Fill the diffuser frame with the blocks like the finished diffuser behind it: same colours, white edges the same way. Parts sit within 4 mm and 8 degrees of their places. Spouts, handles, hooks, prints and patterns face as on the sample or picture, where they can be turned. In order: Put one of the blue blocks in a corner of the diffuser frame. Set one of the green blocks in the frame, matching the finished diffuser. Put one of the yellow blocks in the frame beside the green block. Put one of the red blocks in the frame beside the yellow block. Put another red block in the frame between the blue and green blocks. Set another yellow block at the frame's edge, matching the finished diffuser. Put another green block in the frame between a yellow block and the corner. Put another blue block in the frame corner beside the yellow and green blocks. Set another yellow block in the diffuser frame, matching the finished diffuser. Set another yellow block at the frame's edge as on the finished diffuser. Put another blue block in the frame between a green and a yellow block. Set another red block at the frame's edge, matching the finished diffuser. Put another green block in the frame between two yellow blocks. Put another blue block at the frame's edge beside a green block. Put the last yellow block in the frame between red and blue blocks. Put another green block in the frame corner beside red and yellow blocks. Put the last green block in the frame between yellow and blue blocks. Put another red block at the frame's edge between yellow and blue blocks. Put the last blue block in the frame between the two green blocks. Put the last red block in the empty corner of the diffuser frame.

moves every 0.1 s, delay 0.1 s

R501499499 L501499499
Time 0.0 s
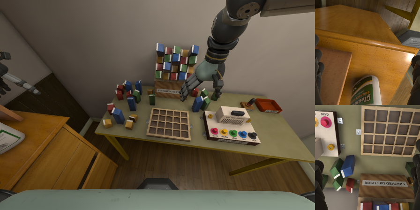C549 R544576329500600500400500500126t500425645i523574647m500574647r477574647e600492279 L350576333499600500600501499126t500576645i523426647m500426647r477426647e413486280

B504499499
B514496496
B526492492
B537488489
B543486487
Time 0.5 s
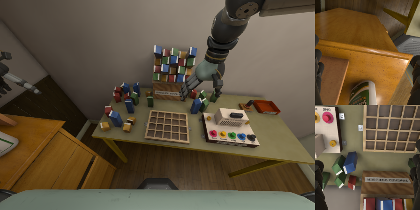C549 R544576330500600500400500500126t500425645i523574647m500574647r477574647e600492279 L350576334500600500600500499126t500576645i523426647m500426647r477426647e413487280

B544486487
B541487488
B532490490
B521494493
B508498497
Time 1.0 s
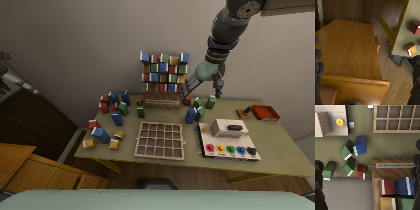C549 R544577328500600499400500500126t500425645i523574647m500574647r477574647e599492276 L350576332499600499600501499126t500576645i523426647m500426647r477426647e412486277

hold
hold
hold
hold
hold
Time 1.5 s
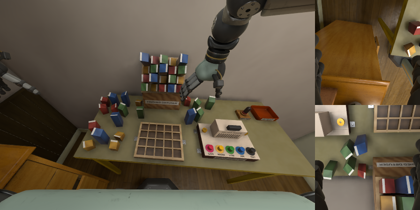C549 R544576329500600500400500500126t500425645i523574647m500574647r477574647e601492279 L350576333499600500600501499126t500576645i523426647m500426647r477426647e413486281

hold
hold
hold
hold
hold
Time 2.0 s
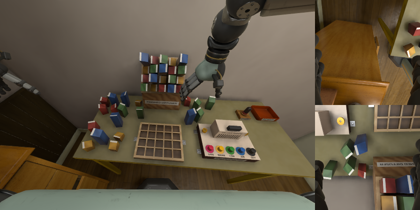C549 R544576329500600500400500500126t500425645i523574647m500574647r477574647e600492279 L350576333499600500600501499126t500576645i523426647m500426647r477426647e413486280

R501497500e499497502 L501496500e499498502
R501491499e499491502 L501490499e499492501
R501484499e499485502 L501483498e499486501
R501479498e498481501 L501478498e499482501
R501473498e498478500 L501473499e499479500
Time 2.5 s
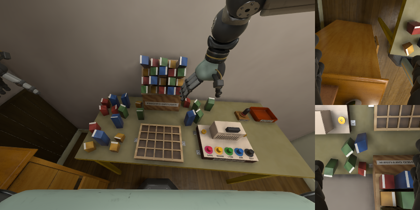C549 R544576329500600500400500500126t500425645i523574647m500574647r477574647e600493278 L350576332499600500600501499126t500576645i523426647m500426647r477426647e413487280

R501474499e498478500 L501474499e499480500
R501478499e498480501 L501478499e499481501
R501480499e498480502 L501479499e499481502
R501480499e499480502 L501479499e499481502
R501480499e499480502 L501479498e499481501
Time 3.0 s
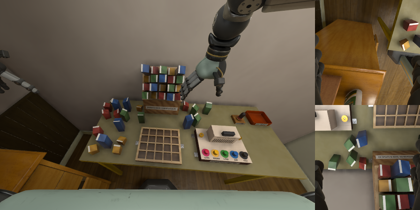C549 R544575329500600500400500500126t500425645i523574647m500574647r477574647e600492278 L350574333499600500600501499126t500576645i523426647m500426647r477426647e413487279

R501479498e499480502 L501478498e499481501
R501479498e499480502 L501479499e499481502
R501479498e499480502 L501479499e499481502
R501479499e498479502 L501478499e499480501
R501479499e498480502 L501478498e499481501
